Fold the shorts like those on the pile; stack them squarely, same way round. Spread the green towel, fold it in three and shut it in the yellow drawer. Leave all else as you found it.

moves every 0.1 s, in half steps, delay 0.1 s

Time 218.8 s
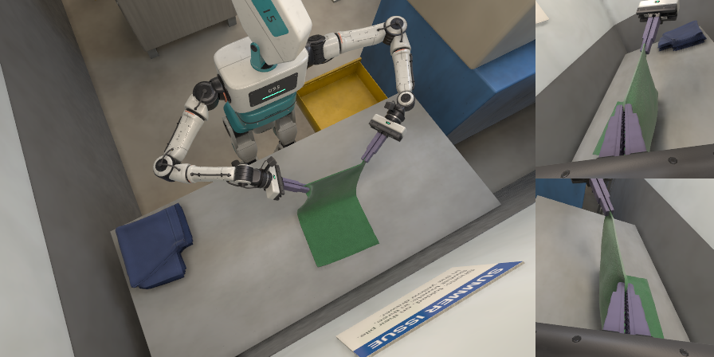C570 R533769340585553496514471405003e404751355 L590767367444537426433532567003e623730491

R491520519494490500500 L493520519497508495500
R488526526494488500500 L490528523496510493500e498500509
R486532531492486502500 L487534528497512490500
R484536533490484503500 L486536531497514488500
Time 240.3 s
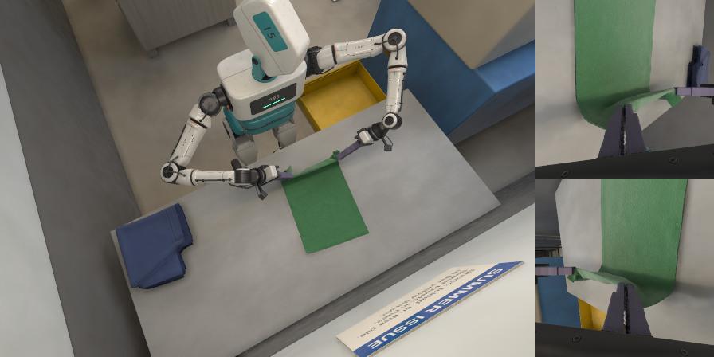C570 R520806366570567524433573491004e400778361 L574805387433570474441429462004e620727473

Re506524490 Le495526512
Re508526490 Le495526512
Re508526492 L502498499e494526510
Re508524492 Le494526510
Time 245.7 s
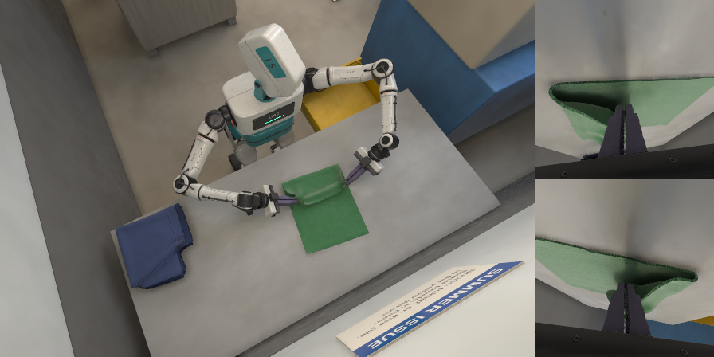C570 R526824342578561514474511596003e405803356 L583823362444570456555491417004e618758465

hold
R498502499500502500500
hold
hold
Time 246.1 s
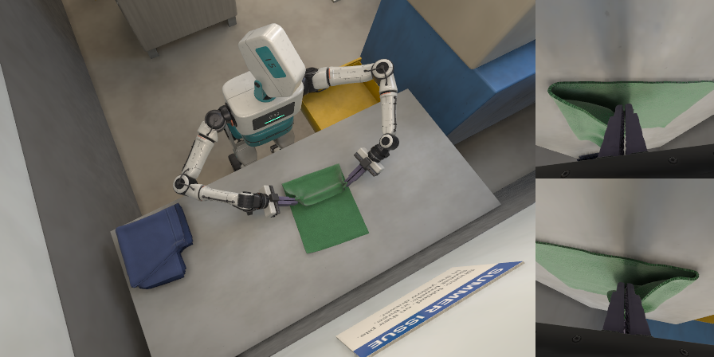C570 R526824342578561514476508597003e405803356 L584824361445571456557493418004e618758464

hold
R498504499 L502502501500498500500
R498508501501502502500 L502506501
R496512501503504503500 L502510501502496499500
R495514503503504503500 L502512501502496501500
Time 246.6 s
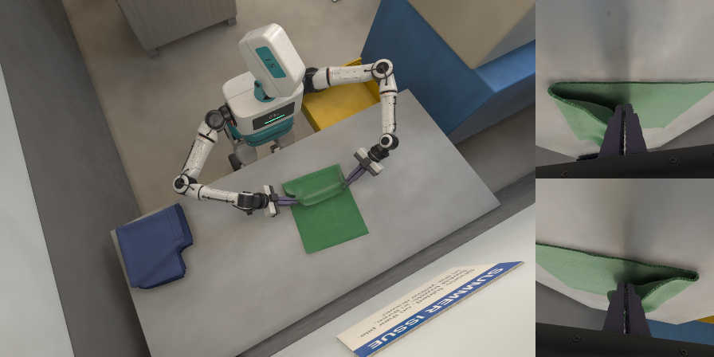C570 R526825342578561513477508597003e405803356 L584825361445571455558493419004e618758464

R495518503503504503500 L502514501502496501500
R495520503503504505500 L504518501502494501500
R495520503503504505500 L502518501502494501500
R495516503503504503500 L503516503502496501500
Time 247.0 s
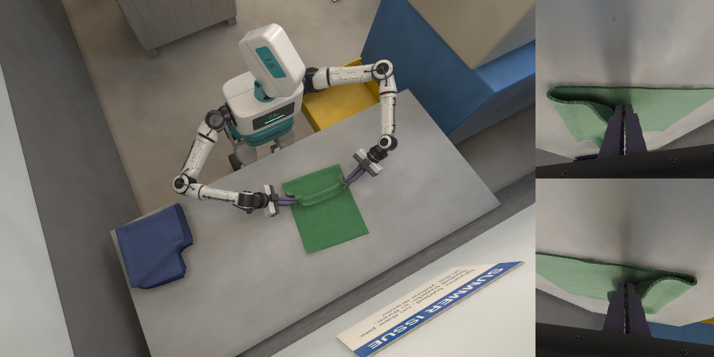C570 R526828343577563513479505598003e405804357 L584828361446571455560495420004e618759464

R495512503503502503500 L505512503
R496510501 L504510501502498499500
R498508499501502502500
R498504499
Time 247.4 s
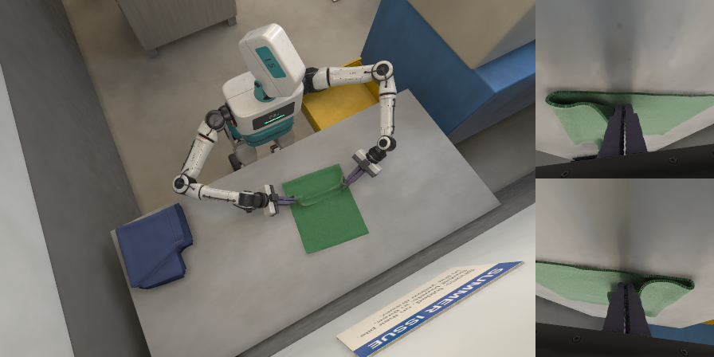C570 R525830344576564513481503598003e404804357 L584830362445571455561497421004e619760464

L502500501500498500500
hold
L504500501
R498502499500500500514 L504500501500500500514
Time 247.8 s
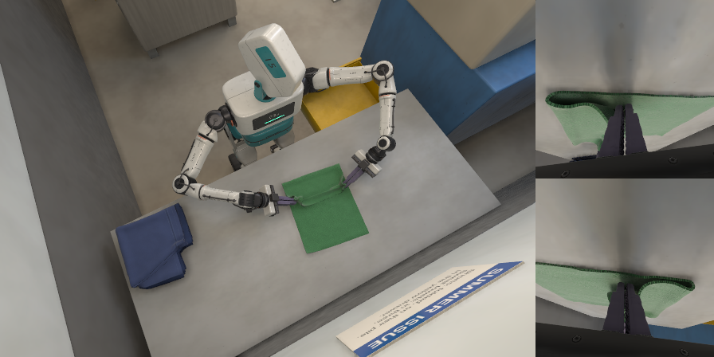C570 R525831344576564513481503598003e404804357 L584830362446571455562497422004e619760464

R498502494 L505502497
R498502492501500502532 L509502494501500498531
R499502490 L509502494
R500500492 L505500495500498500500
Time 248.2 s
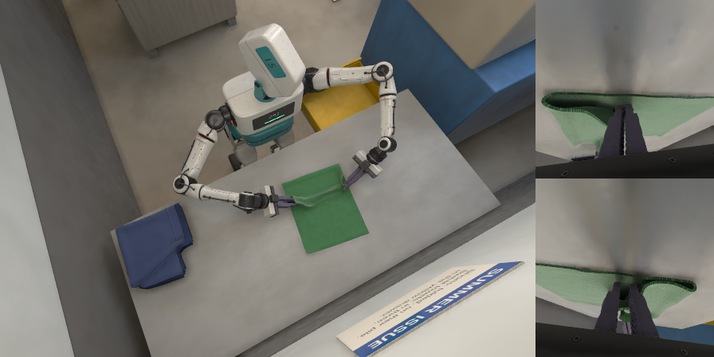C570 R525831342575565513481502598027e405805357 L585831361446571455562497421014e618760463

L501500496
L501500498500500500500
hold
hold
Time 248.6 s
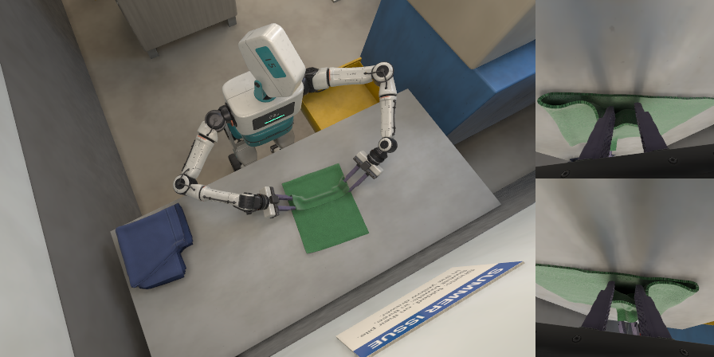C570 R525831342575565513481502598035e405804357 L585831360446571455562497422035e618760462

L498500501
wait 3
R495498497 L507498502
R486496495 L512496507
R477492492 L522492511
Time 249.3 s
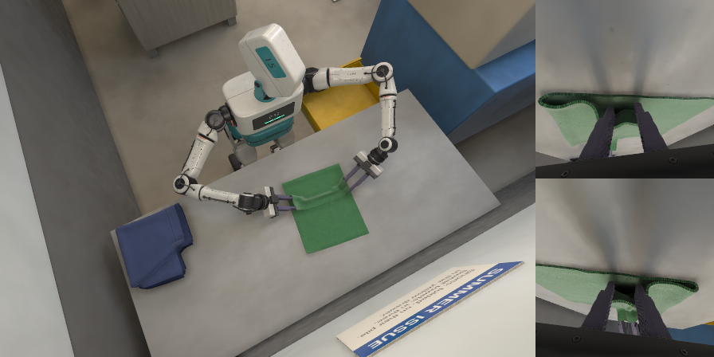C570 R524831341575565513481502598035e405804357 L586830360446571455562497422035e618760462

R470490489 L528490513
R465488487499500498500 L533488516
R462484483e469486515 L535486515
R468474482500504500500e479478508 L531476514
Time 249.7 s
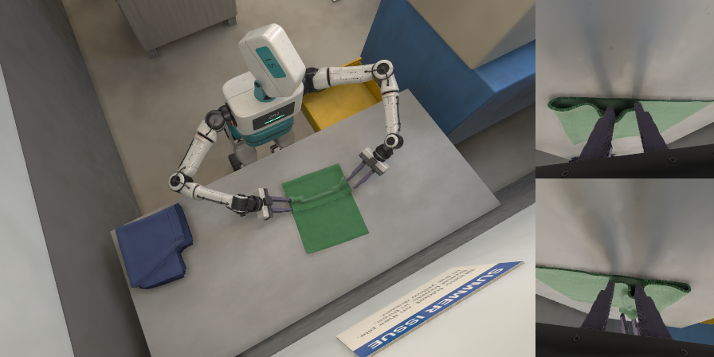C570 R517828339576564513481503598035e400803359 L592828363446571455562497422035e619760466

R480468479501508502500 L523468510
R487464476501510504500 L517462508
R489460476501512504500 L514460507
R490458478499512504500 L515460508
